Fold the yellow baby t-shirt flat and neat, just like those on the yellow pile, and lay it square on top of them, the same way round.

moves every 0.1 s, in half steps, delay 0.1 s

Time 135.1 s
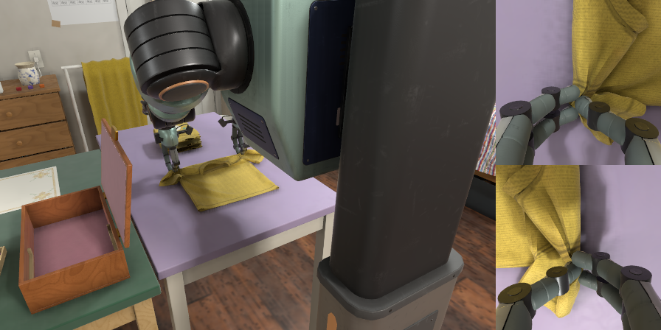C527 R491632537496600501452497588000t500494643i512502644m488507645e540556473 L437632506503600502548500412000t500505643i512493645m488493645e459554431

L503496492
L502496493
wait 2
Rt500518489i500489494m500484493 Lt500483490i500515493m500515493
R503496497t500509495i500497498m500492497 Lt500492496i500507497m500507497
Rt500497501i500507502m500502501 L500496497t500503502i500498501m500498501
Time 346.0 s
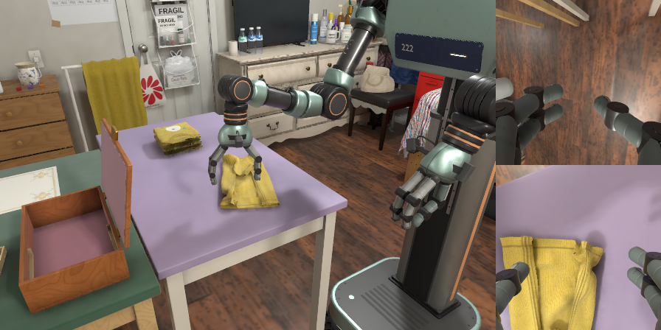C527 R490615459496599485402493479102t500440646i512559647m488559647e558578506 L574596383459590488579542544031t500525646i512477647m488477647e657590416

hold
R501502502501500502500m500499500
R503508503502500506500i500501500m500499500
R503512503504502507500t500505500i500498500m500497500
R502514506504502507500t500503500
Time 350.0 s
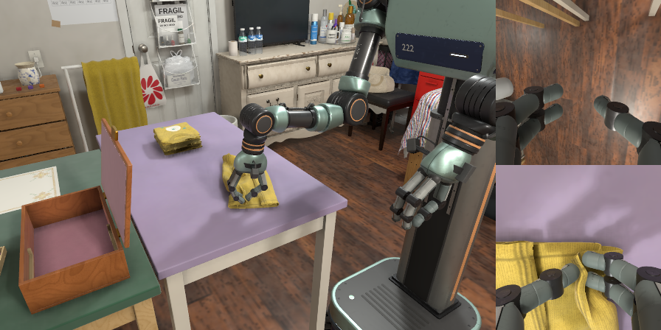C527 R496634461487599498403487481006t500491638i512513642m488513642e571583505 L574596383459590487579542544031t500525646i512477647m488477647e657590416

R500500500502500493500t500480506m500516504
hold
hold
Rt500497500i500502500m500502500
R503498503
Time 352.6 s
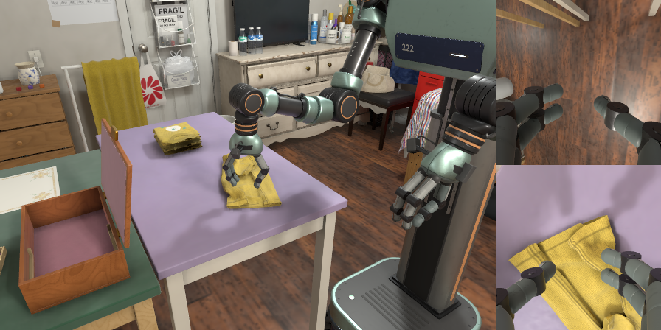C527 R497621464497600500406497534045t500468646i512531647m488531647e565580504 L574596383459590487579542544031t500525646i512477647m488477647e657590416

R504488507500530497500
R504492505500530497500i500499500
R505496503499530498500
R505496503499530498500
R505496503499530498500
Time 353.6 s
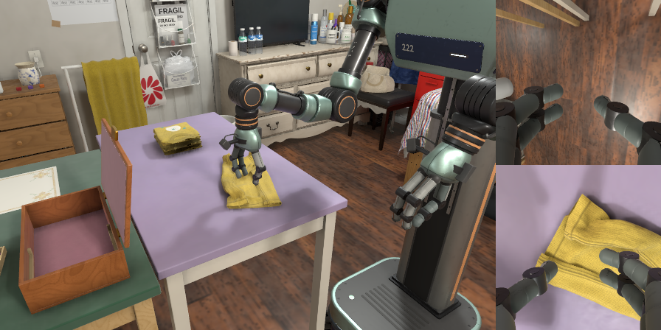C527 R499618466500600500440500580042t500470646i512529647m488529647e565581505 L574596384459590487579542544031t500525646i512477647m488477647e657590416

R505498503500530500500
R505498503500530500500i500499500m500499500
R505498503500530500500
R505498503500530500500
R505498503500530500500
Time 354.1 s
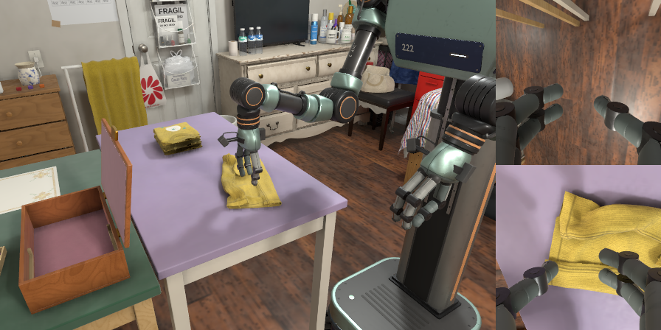C527 R500618467500600500465500594041t500471646i512529647m488528647e566581506 L574596384459590487579542544031t500525646i512477647m488477647e657590416

R505498503500528500500
R503498503500516500500
hold
R501498502
hold
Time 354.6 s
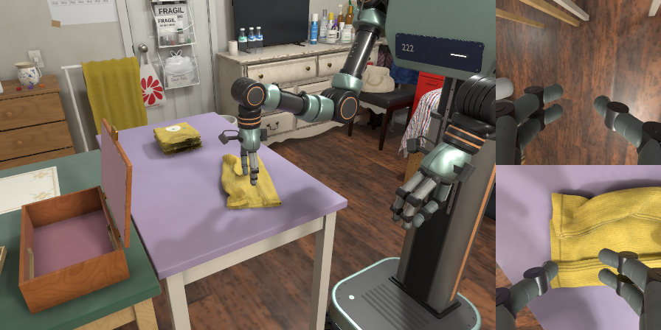C527 R500618467500600500481500598041t500471646i512528647m488528647e566582506 L574596384459590487579542544031t500525646i512477647m488477647e657590416

R500498503t500499500
R491500511
R479502518t500498500i500502500m500502500
R471506525
R467508529t500497500i500504500m500503500
R465510530
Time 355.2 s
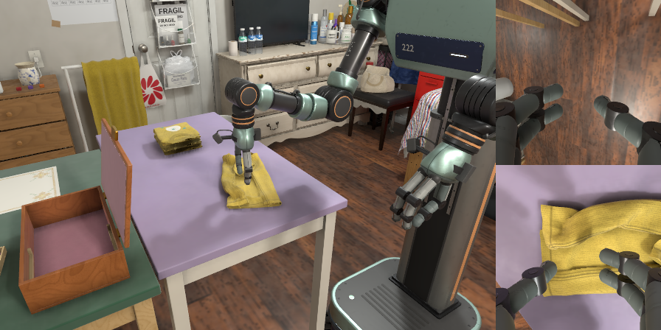C527 R494620472501600500481500598044t500469646i512530647m488530647e561581510 L574596384459590487579542544031t500525646i512477647m488477647e657590416

R464510531t500497500i500503500m500504500
R467512529t500497500i500503500
R471514525t500497500i500503500m500504500
R480516517t500497500i500503500
R488516510
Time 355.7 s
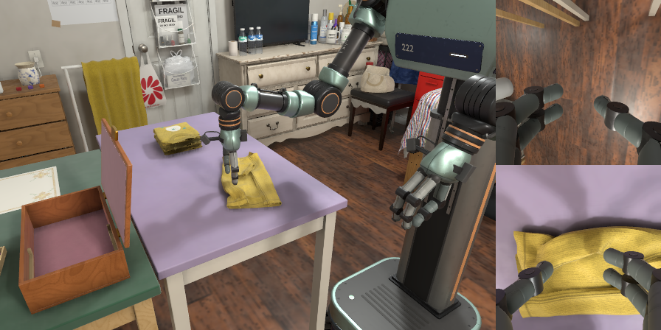C527 R486624479501600500481500598053t500465646i512534647m488534647e554578516 L574596384459590487579542544031t500525646i512477647m488477647e657590416

R498518504
R501520502m500501500
R503522500
R502520499
R503518500
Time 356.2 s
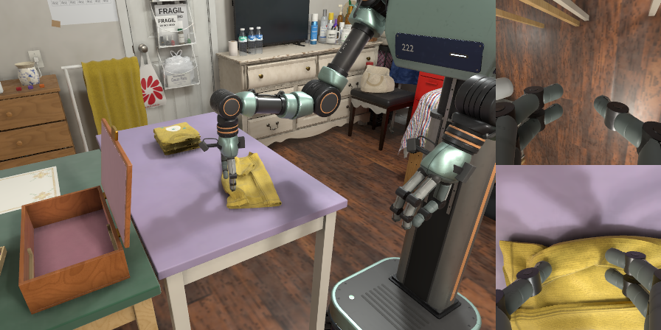C527 R485630479501600500481500598055t500464646i512535647m488535647e555579516 L574596384459590487579542544031t500525646i512477647m488477647e657590416

R501516502
R501514502
R503512500t500498500i500502500m500502500
R502508499
R502502499t500496500i500504500m500503500
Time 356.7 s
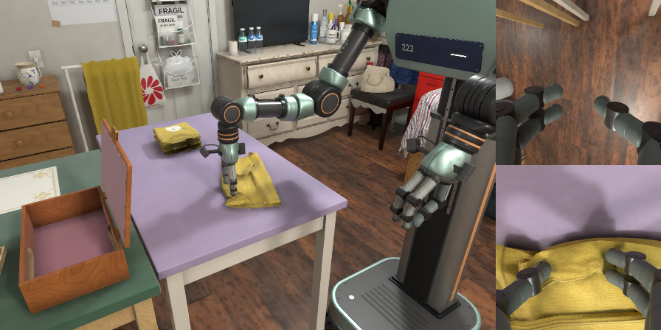C527 R485634479501600500481500598057t500463646i512536647m488537647e555579516 L574596384459590487579542544031t500525646i512477647m488477647e657590416

R502500496m500503500
Rt500495500i500505500m500504500
R503500497t500495500m500504500
R503500497t500495500i500504500
Rm500503500
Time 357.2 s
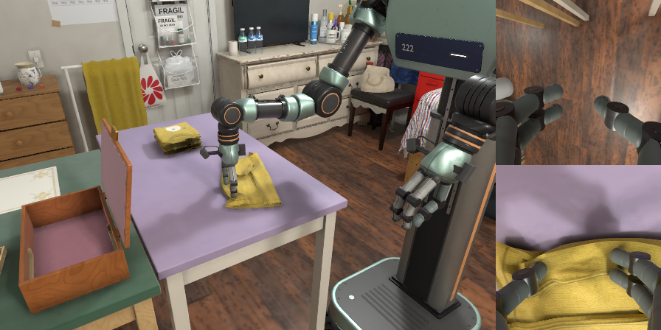C527 R485634478500600500481500598066t500458646i512540647m488541647e555579515 L574596384459590487579542544031t500525646i512477647m488477647e657590416

Ri500503500
R501498502m500501500
Rt500502500i500498500m500498500
Rt500508500i500494500m500494500
Rt500513498i500490499m500490499
R501496502t500513498i500490499m500490499
R501490502t500508499i500492499m500492499
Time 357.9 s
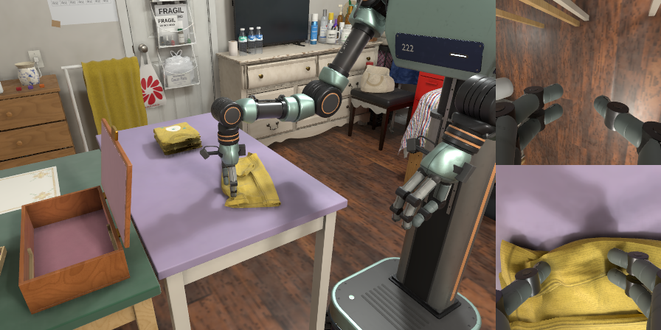C527 R485634478500600500481500598050t500467644i512534646m488535646e555579515 L574596384459590487579542544031t500525646i512477647m488477647e657590416

R503486500t500502500i500497500m500497500
R503482500t500498501
R503482500t500490501i500508501m500507501
R504480499t500493501i500504501m500504501
R506480498t500492501i500507501m500507501
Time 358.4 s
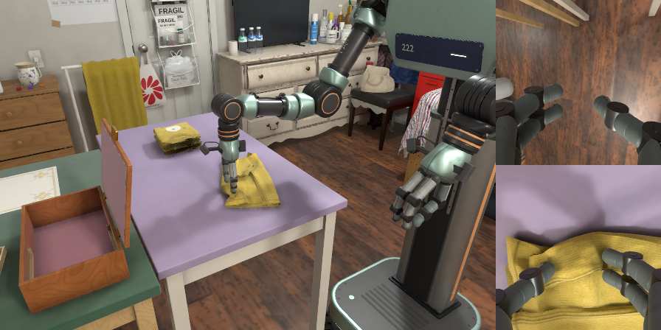C527 R486630478500600500481500598055t500464645i512535646m488535646e555579515 L574596384459590487579542544031t500525646i512477647m488477647e657590416

R507482496t500499500i500501500m500501500
R510482494
R516480488t500501500
R524482479t500503500i500498500m500498500
R531484471t500512498i500491499m500491499
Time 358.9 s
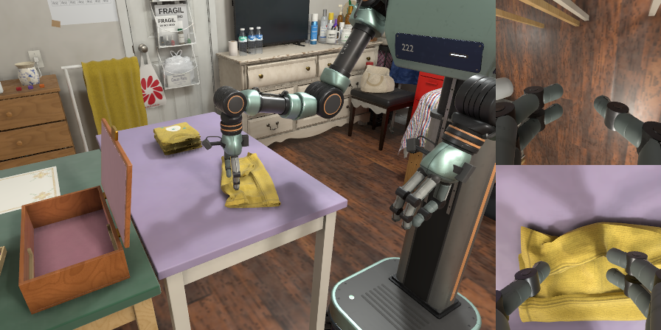C527 R489625475500600500481500598057t500463645i512536646m488537647e558580513 L574596384459590487579542544031t500525646i512477647m488477647e657590416

R532484470t500505500i500495500m500495500
R534486468t500509499i500493499m500493499
R530490474t500500501i500498500m500498500
R527496479t500506499i500495499m500495499
R521500485t500511498i500491499m500491499
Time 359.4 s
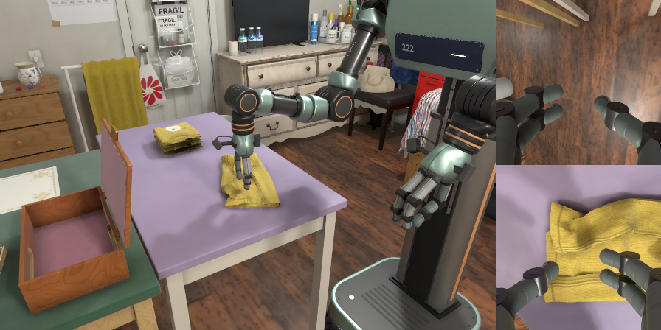C527 R497622467500600500481500598041t500471645i512529646m488529646e564581507 L574596383459590487579542544031t500525646i512477647m488477647e657590416

R518502487t500503500i500498500m500498500
R515504490t500506499i500495500m500495500
R513506491t500495502i500502501m500502501
R513506494
R510506497
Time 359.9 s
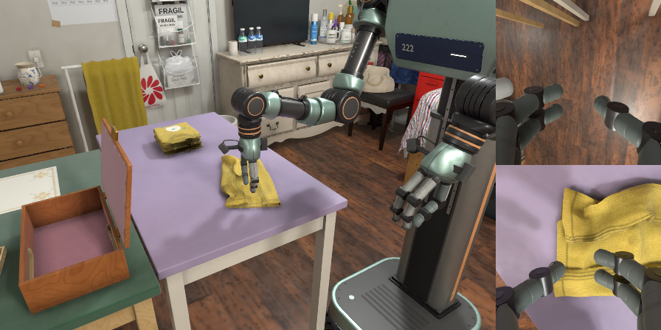C527 R501624464500600500481500598032t500475645i512525646m488525646e568581504 L574596383459590487579542544031t500525646i512477647m488477647e657590416

R507504499
hold
Rt500499500
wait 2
R501504502
R501510504
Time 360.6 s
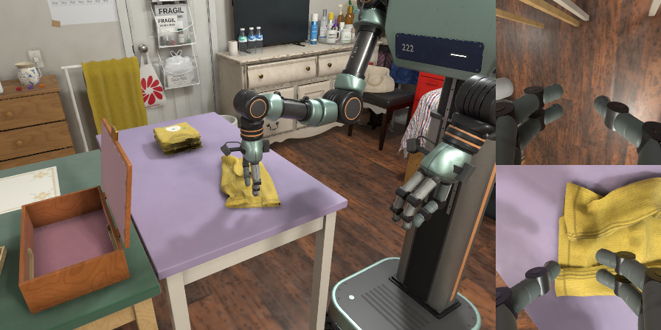C527 R502625464500600500481500598036t500473646i512525646m488526646e568582504 L574596384459590487579542544031t500525646i512477647m488477647e657590416

R501516504
R501520504
R502522506
R501522504
R500518503
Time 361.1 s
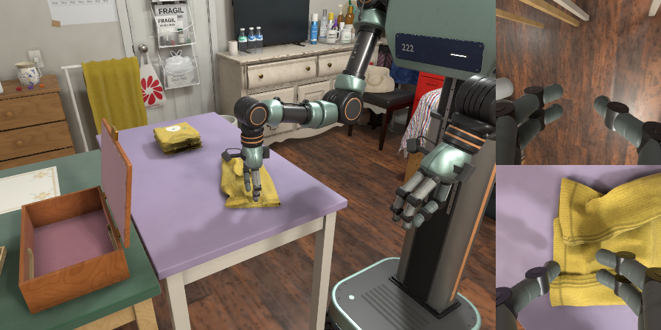C527 R502631464501600500481500598036t500473646i512525646m488526646e569582505 L574596384459590487579542544031t500525646i512477647m488477647e657590416

R500516503
R501514502
R501510502
R501506502
R501504502t500501500
